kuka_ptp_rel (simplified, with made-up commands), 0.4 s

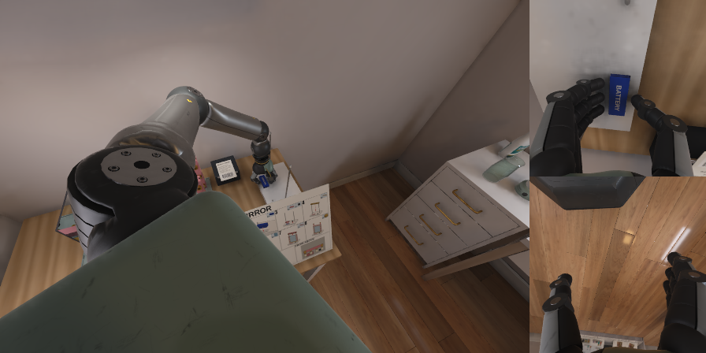R joints 10 25 -115 38 -2 -18 111, 92 -351 487, 0 -12 -99, 100 4 -1, 126, tips 0 -79 143, 23 77 145, 0 78 144, -23 78 145. L joints 63 59 -106 70 -45 -1 82, 485 498 805, 7 -1 -100, -94 35 -7, 39, tips 0 29 144, 23 -27 147, 0 -27 147, -23 -27 147. Torso joints 884. Base. Head 49 53. Camera 103 57 1602, 40 45 -80, 75 -66 0

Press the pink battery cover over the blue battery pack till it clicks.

R: PTP_REL {A1 -0.01, A2 0.03, A3 -0.01, A4 0.07, A5 0.06, A6 -0.06, A7 -0.01}
L: PTP_REL {A1 3.85, A2 10.23, A3 1.85, A4 12.85, A5 -4.91, A6 -3.24, A7 -0.30}
L: GRIP(49.9)
L: SET_thumb({thumb_x 0.0, thumb_y 4.2, thumb_z 1.0})
L: SET_index({index_x 0.0, index_y -4.2, index_z 0.0})
L: SET_middle({middle_x 0.0, middle_y -4.7, middle_z 0.0})
L: SET_ring({ring_x 0.0, ring_y -3.8, ring_z 0.0})
